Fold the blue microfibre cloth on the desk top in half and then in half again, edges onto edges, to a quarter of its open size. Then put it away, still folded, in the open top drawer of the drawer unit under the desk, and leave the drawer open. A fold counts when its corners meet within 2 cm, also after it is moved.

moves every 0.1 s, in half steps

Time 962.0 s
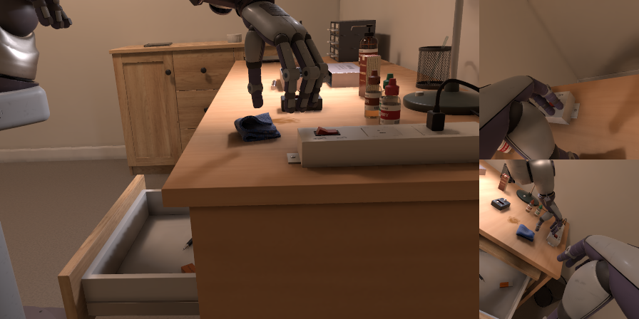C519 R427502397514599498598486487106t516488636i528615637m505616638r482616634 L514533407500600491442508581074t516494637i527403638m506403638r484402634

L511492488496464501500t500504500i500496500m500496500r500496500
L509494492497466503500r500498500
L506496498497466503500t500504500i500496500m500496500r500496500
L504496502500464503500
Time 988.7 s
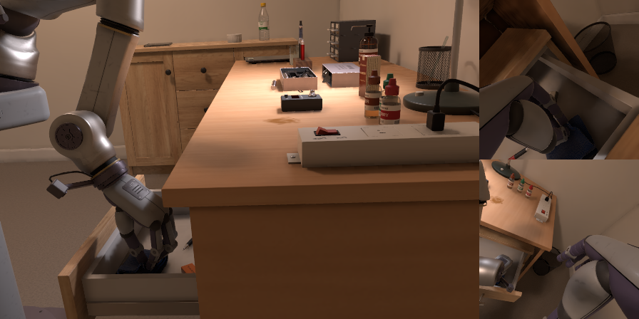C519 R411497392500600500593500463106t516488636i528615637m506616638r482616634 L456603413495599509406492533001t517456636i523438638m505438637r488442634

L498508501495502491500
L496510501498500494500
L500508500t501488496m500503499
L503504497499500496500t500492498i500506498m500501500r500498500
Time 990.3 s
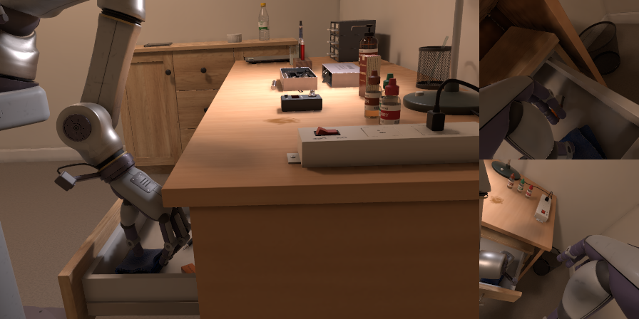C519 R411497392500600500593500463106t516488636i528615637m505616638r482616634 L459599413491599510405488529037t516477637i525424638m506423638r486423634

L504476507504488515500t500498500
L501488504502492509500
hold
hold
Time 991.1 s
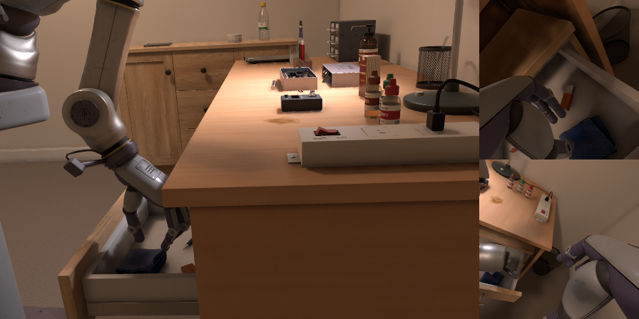C519 R411497392500600500593500463106t516488636i528615637m505616638r482616634 L458596420487598512403485517033t517472636i525424637m505423637r486425634

L490512563508478485500r500505500
L491516557508480488500t500498501i500503501m500504501
L494516542505486490500t500498500i500504500m500503500
L495520522t500497499i500502499m500501499
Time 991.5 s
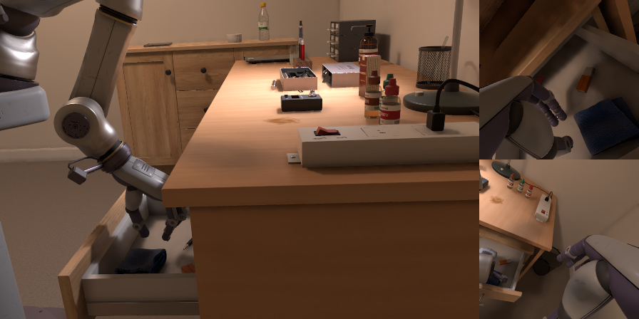C519 R411497392500600500593500463106t516488636i528615637m506616638r482616634 L457599432494599515400493503025t517469637i524428638m506428638r486428634

L498522507502498499500t500499500i500502500m500501500
L498528501t500496500i500502500m500501500
L500532500t501491498i500505499m500503499
L500528500t499500500i500500501m500501500
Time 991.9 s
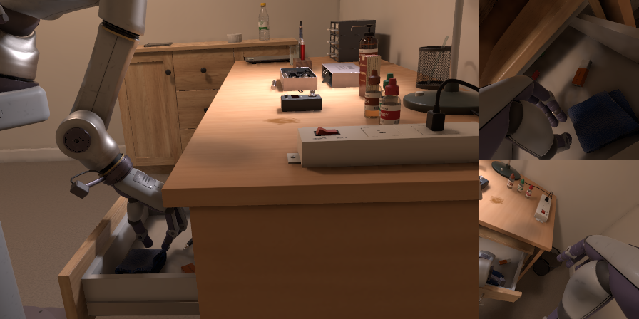C519 R411497392500600500593500463106t516488636i528615637m505616638r482616634 L456605432493599516400493503016t517463636i524432637m505430637r486428634

L502520499t499503501i500499501
L500512487m500499501
L499504474i500499500
L496500464t500501500
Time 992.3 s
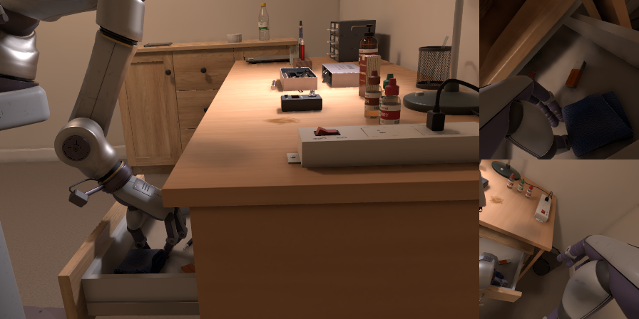C519 R411497392500600500593500463106t516488636i528615637m505616638r482616634 L456607428494599516400493503022t516468637i524430638m506429638r486428634

L496500459
L496500461
L497500466
L498500470
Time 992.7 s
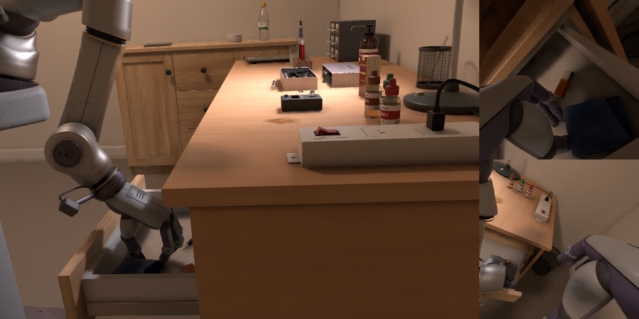C519 R411497392500600500593500463106t516488636i528615637m506616638r482616634 L456607420493599516400493503022t516468637i524430638m505429638r486428634

L498500476
L499500480
L497500481
L498500488
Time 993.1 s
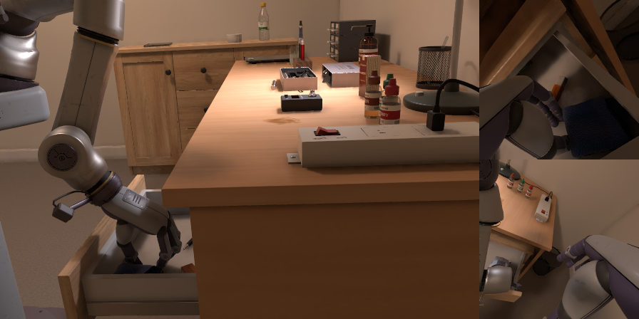C519 R411497392500600500593500463106t516488636i528615637m505616638r482616634 L455607416494599516400493503022t516468637i524429638m505429638r486428634

L499500493
hold
hold
hold
L501496504
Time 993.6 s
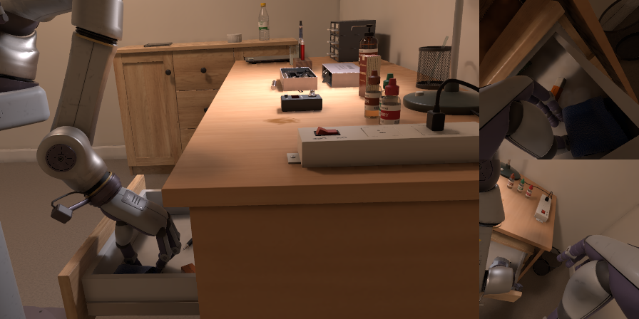C519 R411497392500600500593500463106t516488636i528615637m505616638r482616634 L455607415494599516400493503022t516468637i524429638m505429638r486428634

L502488509
L501470507
L503452500t500502500i500498500m500498500r500498500
L509450489498504507500t500504500i500496500m500496500r500496500
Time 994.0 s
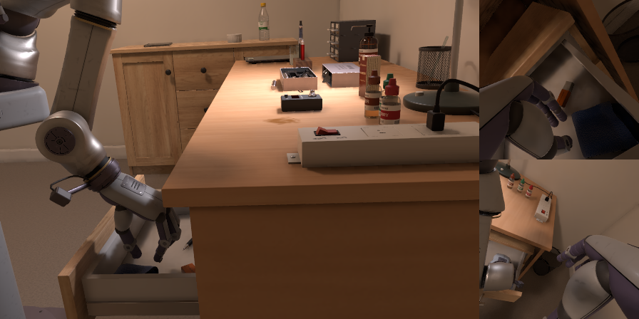C519 R411497392500600500593500463106t516488636i528615637m506616638r482616634 L456600416493599515400492503024t516469637i524428638m506428638r486428634

L517456480495510512500t500502500i500498500m500498500r500498500
L522468476493510514500t501506500i501494500m500494500r499494500
L523480475495510512500t501506500i501494500m500494500r499494500
L514490486498506510500
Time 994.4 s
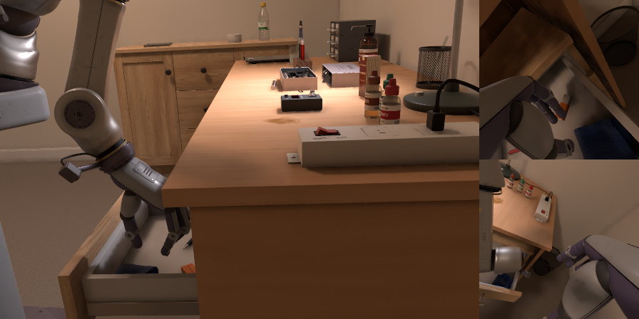C519 R411497392500600500593500463106t516488636i528615637m505616638r482616634 L460593411485598512402483511037t517475637i525422638m505421638r486421634

L506496495500502503500
Lt500501500
hold
L500500503t500502500i500498500m500498500r500498500
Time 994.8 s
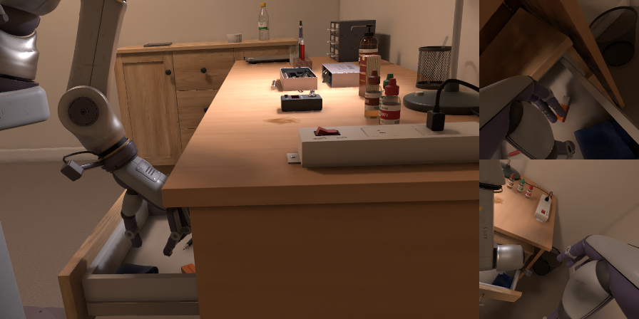C519 R411497392500600500593500463106t516488636i528615637m505616638r482616634 L460593411484598512402483512040t517477637i525420638m505420638r486420634

L500496516498502501500t500503500m500497500
L500490528498504501500t500502500m500498500
L502484543498506504500t500506500i501495500m500495500r500495500
L503482550498508504500t500502500i500498500m500499500r500498500
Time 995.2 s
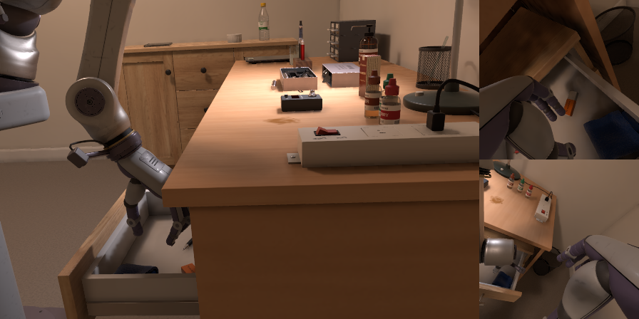C519 R411497392500600500593500463106t516488636i528615637m506616638r482616634 L460591418483598512403481515048t517481637i525416638m505416638r485416634

L503480553498508504500t500507500i501493500m500494500r499493500
L503480553498508504500t500501500i500499500m500499500r500499500
L503484544498506504500t500506500i501494500m500493500r499494500
L500490531498504501500t500506500i501494500m500494500r499494500
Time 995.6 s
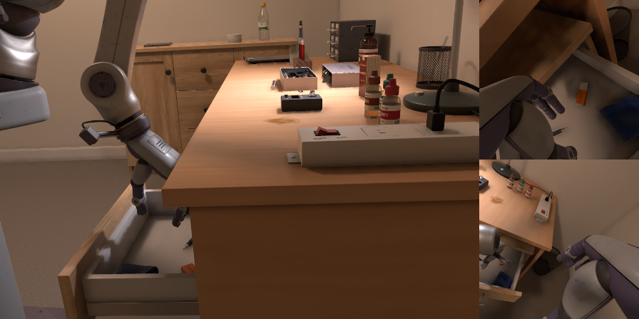C519 R411497392500600500593500463106t516488636i528615637m506616638r482616634 L461587428481598511404479521058t516485637i526412638m506411638r485411634

L500496516
hold
L500500500
hold
L499500498t500496500i500502500m500503500r500503500
L496502485t500497500i500500499m500501500r500504500
